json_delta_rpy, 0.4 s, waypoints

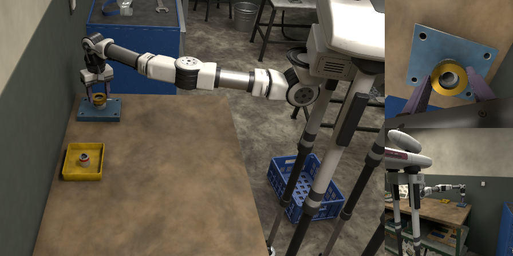R 946 -59 74, -1 -1 -100, 71 70 -1, 58. Base. Camera 454 1111 930, 8 -78 -62, -98 -17 8

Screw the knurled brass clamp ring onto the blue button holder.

{"arm": {"position": {"x": -2.2, "y": 1.8, "z": -3.2}, "rotation": {"roll": -6.1, "pitch": -6.3, "yaw": 0.2}, "grip": 0.43}, "base": {"forward": 0.1, "left": 0.0, "turn_left": 0.0}}
